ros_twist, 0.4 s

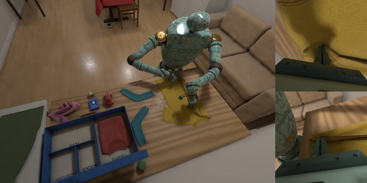R 381 -36 784, -29 82 -50, 94 33 1, 3. L 682 18 789, 23 27 -93, -97 0 -24, 2. Base. Camera 1146 -422 1677, -54 1 -84, -4 100 4

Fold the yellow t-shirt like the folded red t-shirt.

right_twist: {linear: {x: 0.001, y: 0.001, z: 0.000}, angular: {x: 0.00, y: 0.00, z: 0.00}}
right_gripper: {position: 0.018}
left_twist: {linear: {x: 0.001, y: 0.000, z: 0.001}, angular: {x: 0.00, y: 0.00, z: 0.00}}
left_gripper: {position: 0.017}
cmd_vel: {linear: {x: 0.000, y: 0.000}, angular: {z: 0.000}}
